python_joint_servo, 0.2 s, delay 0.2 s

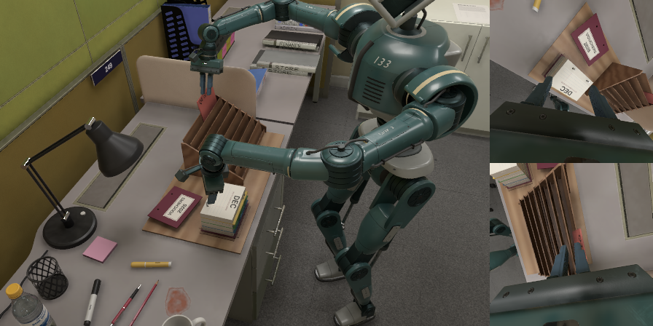R joints 88 67 -96 80 105 -69 -49, 518 -404 248, 17 28 -95, 85 -53 0, 13. L joints 84 20 -94 59 -78 67 -145, 606 76 229, 8 -34 -94, -3 -94 33, 70. Torso joints 468. Base. Camera 703 883 1047, -18 -72 -67, -96 26 -2
right.servo_j([1.533, 1.172, -1.675, 1.393, 1.832, -1.208, -0.852])
right.gripper.move(0.013)
left.servo_j([1.474, 0.354, -1.632, 1.032, -1.369, 1.171, -2.535])
left.gripper.move(0.070)
torso.move(0.468)
base.move(0.000, 0.000, 0.000)

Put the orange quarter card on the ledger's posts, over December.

right.servo_j([1.540, 1.083, -1.688, 1.048, 1.993, -1.406, -1.079])
